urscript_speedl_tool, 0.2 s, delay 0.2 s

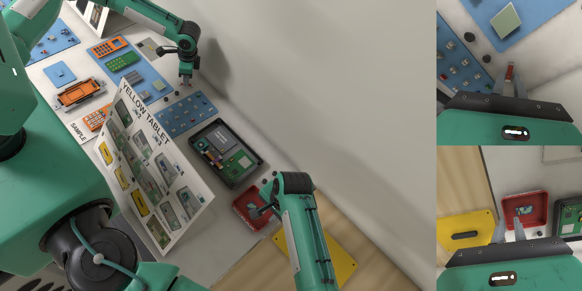R 247 868 268, -1 100 -1, -66 0 75, 20. L -16 916 786, 0 100 0, 5 1 100, 20. Base. Camera 948, 10 87 49, 99 -11 0

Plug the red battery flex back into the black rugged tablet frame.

speedl(in_tool([0.000, 0.000, 0.000, 0.00, 0.00, 0.00]), a=5) # right
rq_move(209) # right
speedl(in_tool([0.000, 0.001, 0.038, 0.00, 0.00, 0.00]), a=5) # left
rq_move(209) # left
set_base([0.000, 0.000, 0.00])
